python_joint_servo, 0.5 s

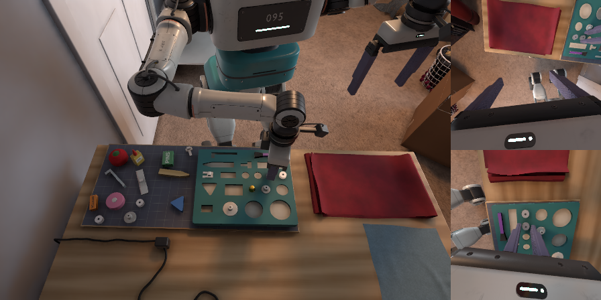R joints 88 24 -88 94 -92 91 4, 465 -75 56, 0 0 -100, 91 -41 0, 26. L joints 123 50 -93 110 -62 103 -117, 380 213 249, 0 0 -100, 0 -100 0, 128. Torso joints 232. Camera 786 -287 702, -55 13 -83, 23 97 0
right.servo_j([1.540, 0.422, -1.535, 1.638, -1.598, 1.593, 0.071])
right.gripper.move(0.026)
left.servo_j([2.141, 0.865, -1.625, 1.921, -1.086, 1.795, -2.039])
left.gripper.move(0.128)
torso.move(0.232)

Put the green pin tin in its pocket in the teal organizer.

right.servo_j([1.554, 0.742, -1.499, 1.932, -1.563, 1.628, 0.442])
right.gripper.move(0.043)
